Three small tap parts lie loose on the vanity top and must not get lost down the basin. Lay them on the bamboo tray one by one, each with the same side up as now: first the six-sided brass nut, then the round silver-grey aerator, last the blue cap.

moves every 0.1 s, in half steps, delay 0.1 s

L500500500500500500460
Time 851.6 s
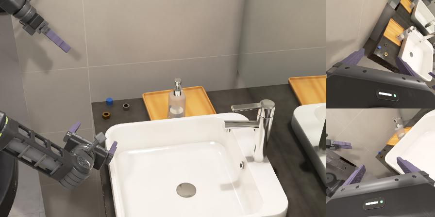C538 R455763552510536593588539475110e383685482 L418750653565576504540470413110e329687579

L508502503504500498460
L521504505509502497460
R497498501 L535508505516506494460
L550510505523508491460
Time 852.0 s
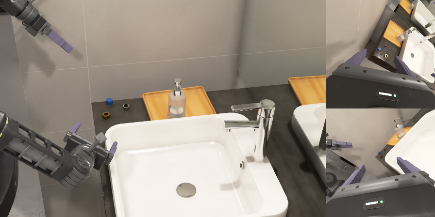C538 R455764551510536593588540475110e383685482 L422751653566574507539474411091e329686580

L559510506524508490467
L560510507524510490500
L559510506524510490500
L558510503522510489500
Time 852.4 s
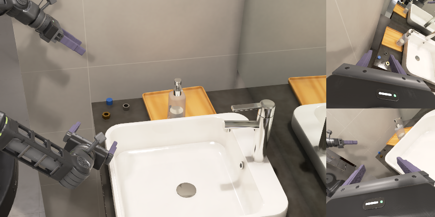C538 R455763552510536593588540475110e383685482 L433753654571569514532486406059e328685586

L558508501522512489500
L557506502520514489500
L550506501517514490500
L544506499514512490500
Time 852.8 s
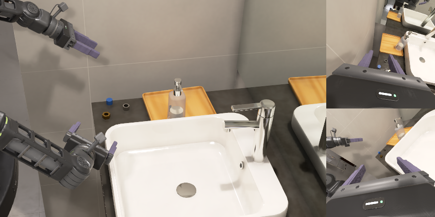C538 R455763551510536593588540475110e383685482 L446755655578560517522500402053e327682601

L536506498510510492500
L527506496506510495500
L523506494
L521510495499504497500
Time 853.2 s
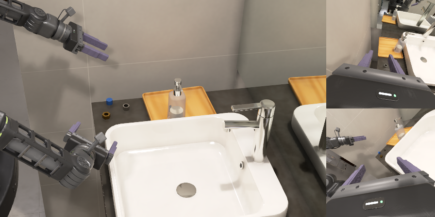C538 R455763552510536593588540475110e383685482 L455757654582555515514507401053e327683618

L516522494498500499500
L512540493497492505500
L507556490495484511500
L503566485494478515500
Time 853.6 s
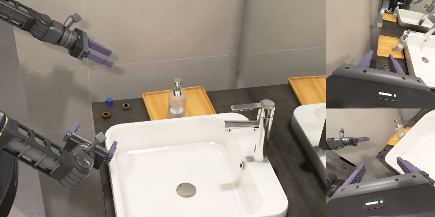C538 R455763552510536593588540475110e383685482 L459763653582556515515505401053e330685629

L499568477495480521500
L495564475495486521500
L492556473495490521500
L491550470494494520500
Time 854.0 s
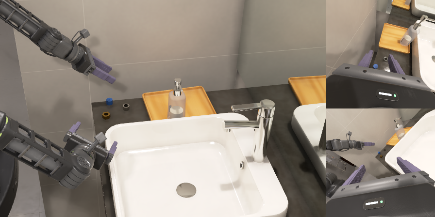C538 R455763552510536593588540475110e383685482 L459779648569569524529505404053e342683632

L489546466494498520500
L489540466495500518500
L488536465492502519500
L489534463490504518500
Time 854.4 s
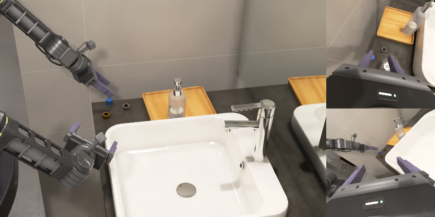C538 R455763552510536593588540475110e383685482 L457789641557579522530505405053e351683633

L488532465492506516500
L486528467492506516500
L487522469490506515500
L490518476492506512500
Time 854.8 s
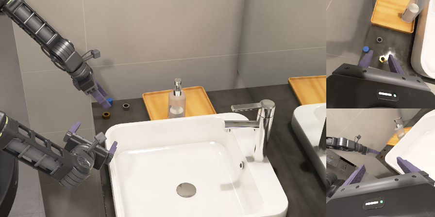C538 R455763552510536593588540475110e383685482 L454796633547587514525502403053e356684634

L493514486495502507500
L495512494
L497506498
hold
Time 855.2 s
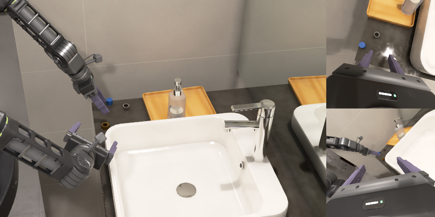C538 R455764552510536593588540475110e383685482 L453799630543590510523500403053e359685635

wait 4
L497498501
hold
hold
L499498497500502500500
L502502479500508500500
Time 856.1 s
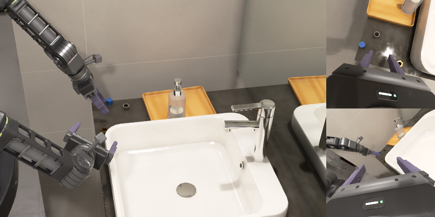C538 R455763552510536593588540475110e383685482 L453799630543590510523500403053e359685635

L505506460500514500500
L510508436500522500500
L512510421499528502500
L510514429499522502500
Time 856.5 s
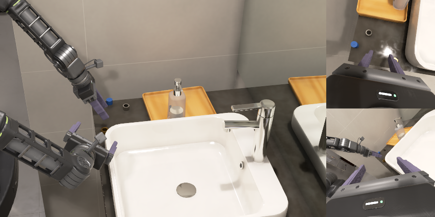C538 R455763552510536593588540475110e383685482 L455801622544590506513500401053e362685634

L508516445500512500500
L505518467
L500518486
L498514496
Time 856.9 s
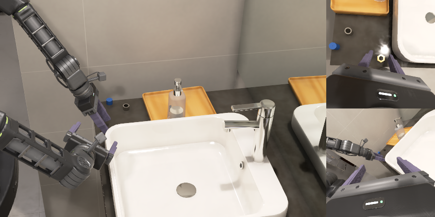C538 R455764552510536593588540475110e383685482 L457805610543590501502500400053e370686633

L498510499500500500460
L497508501500500500460
L497508501500500500460
hold
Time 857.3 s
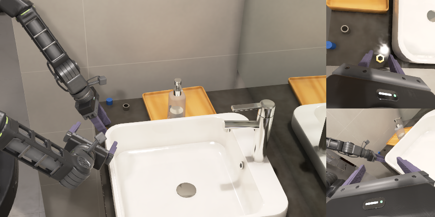C538 R455764552510536593588540475110e383685482 L457807609543590501502500400053e372687633

L497500501498500499460
L497498501498500499463
hold
hold
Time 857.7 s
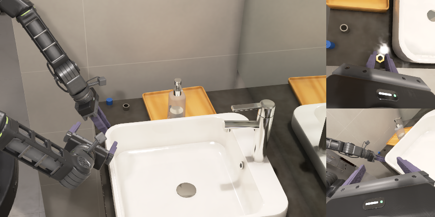C538 R455764552510536593588540475110e383685482 L457808609544590500502499400028e373687633

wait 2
L500488500
L501476503
L512466511501498498500
L530462523501496498500
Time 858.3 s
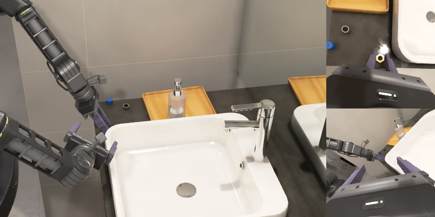C538 R455764552510536593588540475110e383685482 L457806609544590501502500400028e371687633

L554472544500492500500
L573482560500488500500
L582490568500486500500
L584496572501486498500
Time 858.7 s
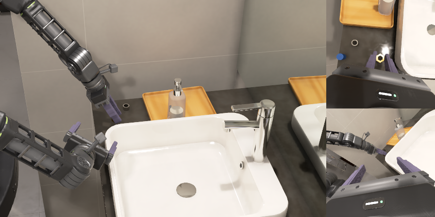C538 R455763552510536593588540475110e383685482 L469800618543590503508500400028e374688635

L584498569501486498500
L580498567501486498500
L575500563501486498500
L568504556501490498500
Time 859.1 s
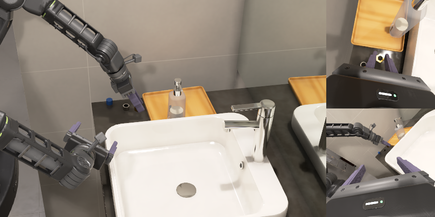C538 R455763552510536593588540475110e383685482 L487800633542590508519500402028e386696639

L551512542501494498500
L534518528
L514512515
L502502504
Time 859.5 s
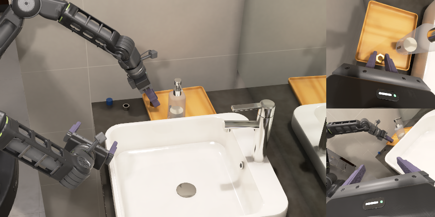C538 R455764552510536593588540475110e383685482 L499802642542590510524500403028e395704641

hold
hold
hold
hold
L498508499
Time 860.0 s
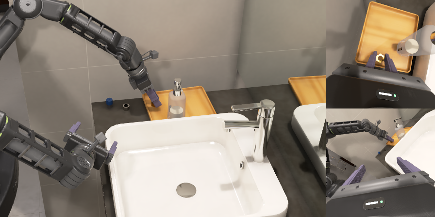C538 R455763552510536593588540475110e383685482 L500803644542590510524500403028e395704641

L499518497
L499518497
L500510500501500498516
L497504501
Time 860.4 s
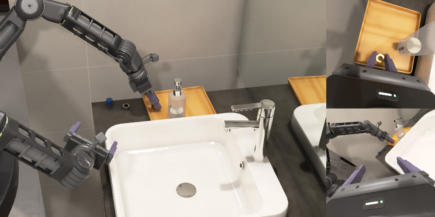C538 R455764552510536593588540475110e383685482 L500806643542590510524500403028e397705641

L497500501500500500500
hold
hold
hold
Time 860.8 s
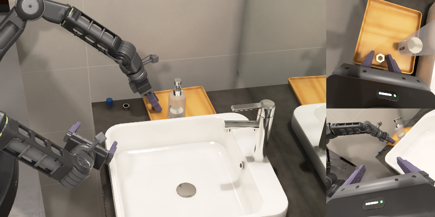C538 R455763552510536593588540475110e383685482 L500807643543590511524500403044e397705641

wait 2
L496478499500500500504
L491458499
L467452499499498497500
L443460498501496496500
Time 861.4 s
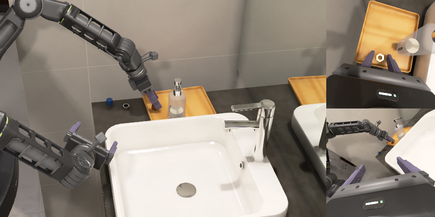C538 R455763552510536593588540475110e383685482 L500802643543590511524500403044e395703641

L432474497502496494500
L425490497502496497500
L422498498501496498500
L423500496499496497500
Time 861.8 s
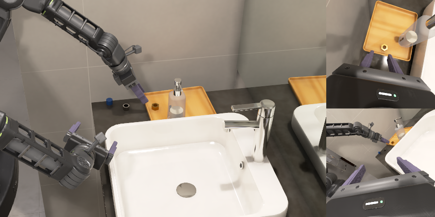C538 R455763552510536593588540475110e383685482 L485797643546588513527500404048e382694640

L435502497499498497500
L451506498
L474508499
L490510500
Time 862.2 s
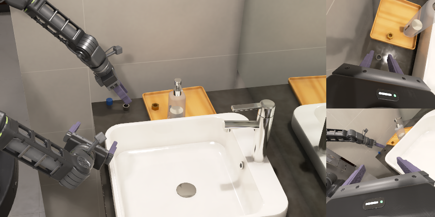C538 R455763552510536593588540475110e383685482 L471797642548587514528500404048e371689638

hold
hold
L500498500
hold
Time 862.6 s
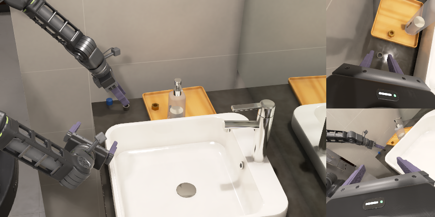C538 R455763552510536593588540475110e383685482 L470799642547587514528500404048e371689638

L499500497
L507506490
L514512480
L519522476
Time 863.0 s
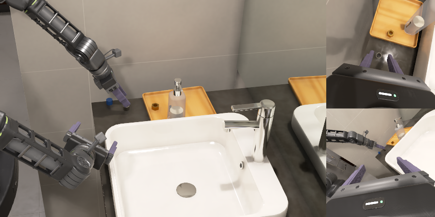C538 R455763552510536593588540475110e383685482 L472800641547587514528500404048e372689638

L517530475
L510526485
L502516494501500498460
L497516498500500500460
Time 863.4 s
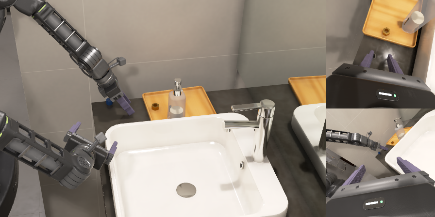C538 R455763552510536593588540475110e383685482 L475805637547587514528500404048e379691637

L498520499499500502460
L499514502
L498512496496500499461
hold
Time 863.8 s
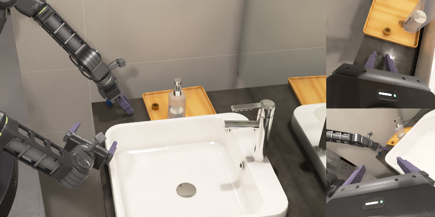C538 R455763552510536593588540475110e383685482 L475806638547587516529502404026e380692637

hold
hold
hold
hold
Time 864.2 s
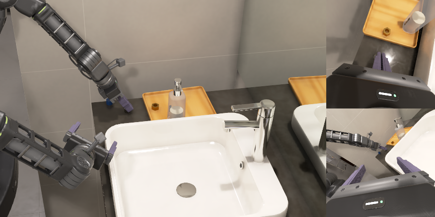C538 R455763552510536593588540475110e383685482 L475806637548586515529500404003e380691637

hold
L495506497
L495494497
L497480498
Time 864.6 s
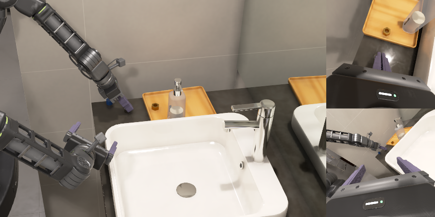C538 R455764552510536593588540475110e383685482 L475806637548587514529500404002e380691637

L496468502500500500540
L489472502500502500540
L482480505499502502540
L483490508499500502540
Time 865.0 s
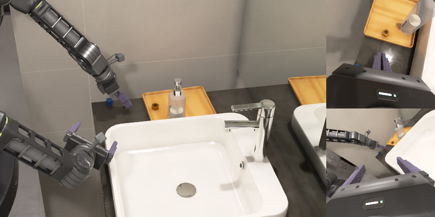C538 R455763552510536593588540475110e383685482 L474801637547587513528500404008e376690637

L487496505499500502535
hold
hold
hold
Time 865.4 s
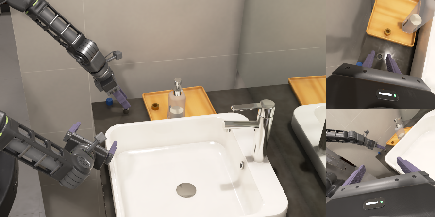C538 R455763552510536593588540475110e383685482 L472800638546588513528499404044e373689638

hold
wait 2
L502508501501500498500
L505518503
L507522505501502498500
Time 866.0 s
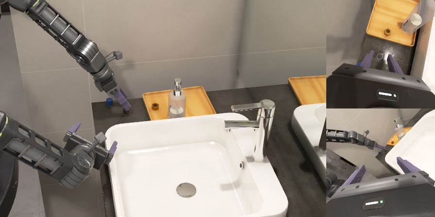C538 R455763552510536593588540475110e383685482 L472801638546588513528500404048e374689638

L506522502
L502518501
L502512501501500498460
L500510500501500498460
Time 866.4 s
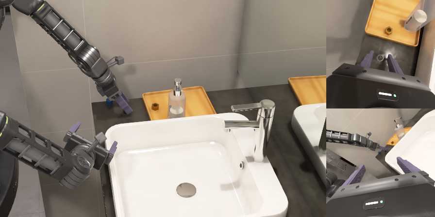C538 R455763552510536593588540475110e383685482 L474806639547587513527500404048e378691638

L497510501500500500460
L497506501
L498500499500500500460
L498498499500500500464
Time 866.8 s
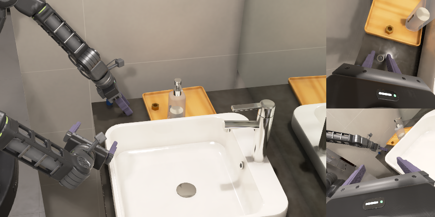C538 R455763552510536593588540475110e383685482 L474808639547587513527500404035e380692638

hold
hold
hold
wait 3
L500486500
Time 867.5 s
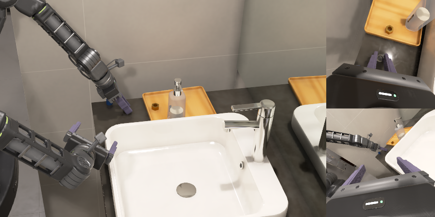C538 R455763552510536593588540475110e383685482 L474808639547587513527500404022e380692638

L503470502
L519462508
L540462515
L562474526
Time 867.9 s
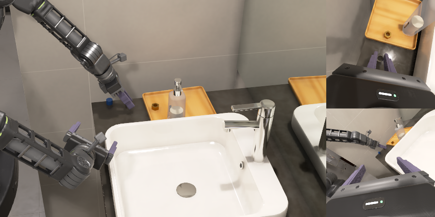C538 R455763552510536593588540475110e383685482 L477802640547587513527500404022e378691638

L576488530
L579494530
L577496529
L573500528
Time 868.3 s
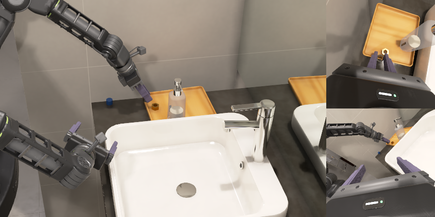C538 R455764552510536593588540475110e383685482 L494799646546588513527500404022e387698641

L566504528
L549512521
L531516511
L514510505
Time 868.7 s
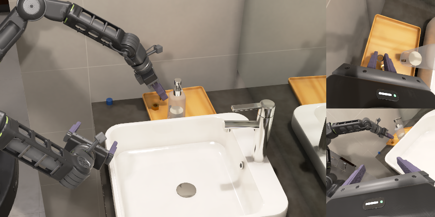C538 R455764552510536593588540475110e383685482 L507802651547587513527500404022e397707643

L503502502
hold
hold
L497510498
L497520498
